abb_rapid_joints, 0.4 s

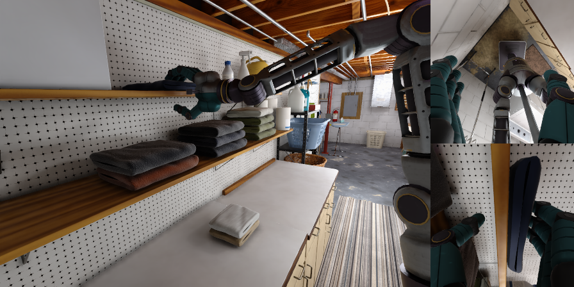R joints 89 -11 66 111 40 -35 -44, 713 -685 1711, 71 -71 0, -1 0 100, 88, tips 0 -58 232, 37 58 235, 0 58 235, -37 59 235. L joints 67 -21 69 77 -1 111 91, 407 195 1710, 0 0 -100, 0 -100 0, 202, tips 0 120 232, 37 -117 234, 0 -117 234, -37 -117 234. Torso joints 240. Camera 682 224 1687, -13 -97 -21, -99 14 -3
T_ROB_R: MoveAbsJ [89.2,-10.6,66.4,110.6,39.9,-34.7,-43.8], vmax, fine, tool0;
T_ROB_R: g_MoveTo 88.0;
T_ROB_R: Set_thumb [0.0,-57.9,231.9];
T_ROB_R: Set_index [36.8,58.2,234.7];
T_ROB_R: Set_middle [0.0,58.4,234.8];
T_ROB_R: Set_ring [-36.8,58.5,234.8];
T_ROB_L: MoveAbsJ [66.9,-20.8,69.4,77.2,-0.7,110.7,90.9], vmax, fine, tool0;
T_ROB_L: g_MoveTo 201.7;
T_ROB_L: Set_thumb [0.0,119.6,231.8];
T_ROB_L: Set_index [36.8,-116.9,234.5];
T_ROB_L: Set_middle [0.0,-116.9,234.5];
T_ROB_L: Set_ring [-36.8,-116.9,234.5];
Set_torso [240.4];

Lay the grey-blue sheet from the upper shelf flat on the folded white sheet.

T_ROB_R: MoveAbsJ [84.9,-15.5,60.4,115.1,37.7,-33.6,-37.5], vmax, fine, tool0;
T_ROB_R: g_MoveTo 76.0;
T_ROB_R: Set_thumb [0.0,-58.4,231.9];
T_ROB_R: Set_index [36.9,54.1,234.0];
T_ROB_R: Set_middle [0.0,53.3,234.1];
T_ROB_R: Set_ring [-36.9,53.5,234.1];
T_ROB_L: MoveAbsJ [67.0,-20.8,69.6,77.2,-0.7,110.8,90.9], vmax, fine, tool0;
